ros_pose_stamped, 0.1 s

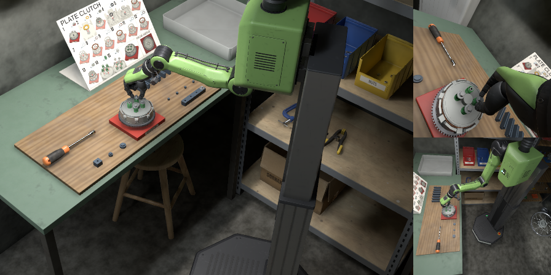R 526 -212 975, 0 -10 -99, 100 -1 0, 8, tips 15 30 125, 15 62 126, 7 44 76, -10 41 68. Base. Camera -66 1321 2317, 15 -71 -69, -97 -24 4
pose: {position: {x: 0.5256, y: -0.2121, z: 0.9751}, orientation: {x: 0.710, y: 0.702, z: -0.037, w: 0.037}}
gripper: {position: 0.0078}
thumb: {thumb_x: 0.0152, thumb_y: 0.0302, thumb_z: 0.1246}
index: {index_x: 0.0154, index_y: 0.0618, index_z: 0.1255}
middle: {middle_x: 0.0068, middle_y: 0.0443, middle_z: 0.0764}
ring: {ring_x: -0.0101, ring_y: 0.0412, ring_z: 0.0679}
base: {forward: 0.0000, left: 0.0000, turn_left: 0.000}

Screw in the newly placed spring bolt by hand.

pose: {position: {x: 0.5259, y: -0.2120, z: 0.9745}, orientation: {x: 0.712, y: 0.701, z: -0.037, w: 0.037}}
gripper: {position: 0.0120}
thumb: {thumb_x: 0.0115, thumb_y: 0.0277, thumb_z: 0.1246}
index: {index_x: 0.0189, index_y: 0.0643, index_z: 0.1255}
middle: {middle_x: 0.0068, middle_y: 0.0442, middle_z: 0.0765}
ring: {ring_x: -0.0101, ring_y: 0.0412, ring_z: 0.0672}
